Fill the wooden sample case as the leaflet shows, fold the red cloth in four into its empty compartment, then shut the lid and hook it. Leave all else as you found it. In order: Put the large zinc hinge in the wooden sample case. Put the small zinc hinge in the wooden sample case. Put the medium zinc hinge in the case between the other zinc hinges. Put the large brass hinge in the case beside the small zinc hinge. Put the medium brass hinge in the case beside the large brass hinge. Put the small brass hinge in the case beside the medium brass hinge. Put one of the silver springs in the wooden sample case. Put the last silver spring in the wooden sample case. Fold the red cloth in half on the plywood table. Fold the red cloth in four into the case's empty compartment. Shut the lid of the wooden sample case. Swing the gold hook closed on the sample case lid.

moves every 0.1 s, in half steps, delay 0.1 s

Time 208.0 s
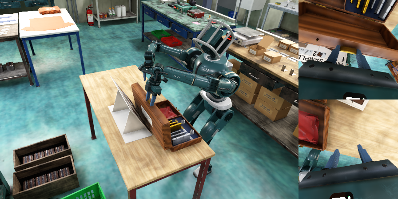C536 R508725618500600500418500558056e523683691 L511699517480597490542500409050e595661509

Re503494501 L569488534499502503500e559484465
L574492535499502503500e560488467
L575498537499500503500e558494468
L575504537499500503500e555496472
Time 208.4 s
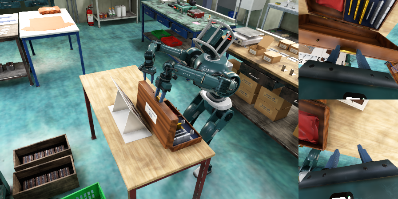C536 R508725618500600500418500558056e523682691 L527698524476597489542500409050e608659501

L573510536499500503500e552498475
L573516536499500503500e550502479
L570522535e544504481
L570528535e539506484
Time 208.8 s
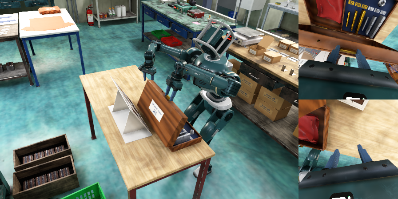C536 R508725618500600500418500558056e523682691 L543702532474596488542500409050e619659496

L567534534503500496500e532510485
L566540535504502494506e524512486
L562546532505500491505e519512489
L559552532506500490500
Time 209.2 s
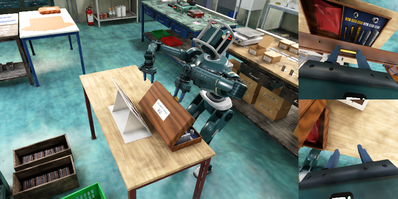C536 R508725618500600500418500558056e523682691 L557711538478597489542499409050e625661493

L554558530505502491500
L549562528506502493500
L543566526506500490500
L540568523506500490500
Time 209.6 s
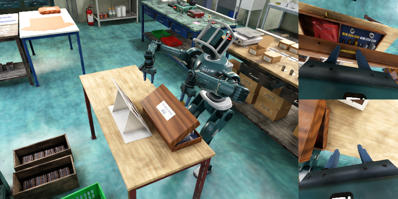C536 R508725618500600500418500558056e523682691 L569724543484598492542499409050e627666491

L533570522507502488500e490520494
L526568518507502488500e485518496
L518556516506500490500
L512544512507500492500
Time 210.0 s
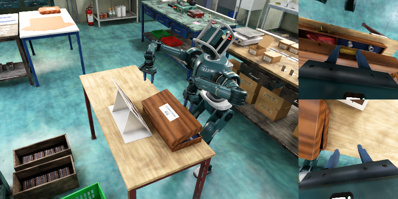C536 R508725618500600500418500558056e523682691 L575738546491600495542499409050e624670489

L507536510506500493500
L504532509504500494500
L504532509504500494500
L503532507506500493500
